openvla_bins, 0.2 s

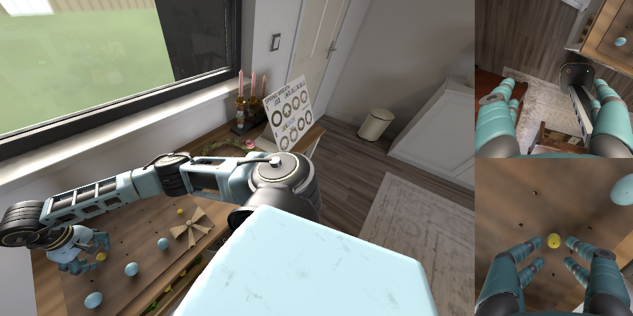R -428 289 490, 0 70 71, -24 69 -68, 32, tips 19 -24 131, 19 24 132, -19 24 131, -19 -24 131. L -389 386 37, 0 70 71, 39 -65 65, 112, tips 19 66 131, 19 -66 131, -19 -66 131, -19 66 131. Base. Head -67 45. Camera 581, 0 -70 -71

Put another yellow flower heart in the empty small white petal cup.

128 128 128 128 128 128 48 128 133 128 128 123 128 128 123 128 128 133 128 128 128 128 128 128 128 255 128 128 128 128 128 128 128 128 128 128 128 128 128 128 128 128 128
